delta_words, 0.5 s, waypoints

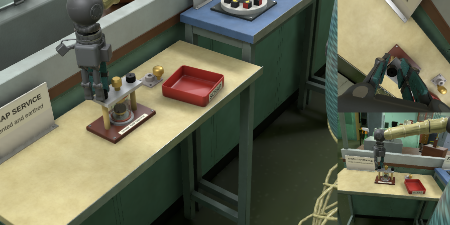R -231 782 1229, -1 100 0, 20 0 98, 30. Base. Camera 918, -3 58 82, 100 6 0

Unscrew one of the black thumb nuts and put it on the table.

R right 8 away 11 cw 51 close 30 B500500500
